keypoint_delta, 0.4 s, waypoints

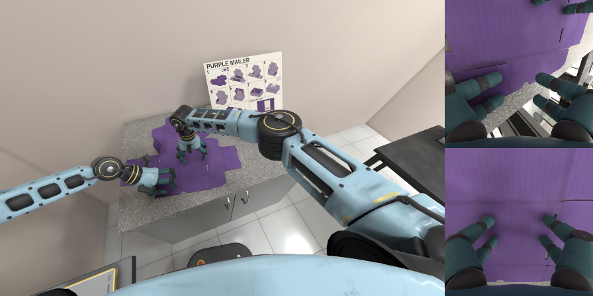R -130 547 380, 0 100 0, 98 0 17, 70, tips 18 -43 130, 19 43 130, -19 43 130, -19 -43 130. L -192 538 237, 61 79 11, 78 -62 13, 42, tips 19 29 113, 19 -29 113, -19 -29 113, -19 29 113. Base. Camera 563, 0 79 61, 100 0 0

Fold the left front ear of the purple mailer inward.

R500513500496500498504499500t500500500i500500500m500501501r500493501 L459441506504497501498502499t500499500i500498500m500500499r500500500 B500500500
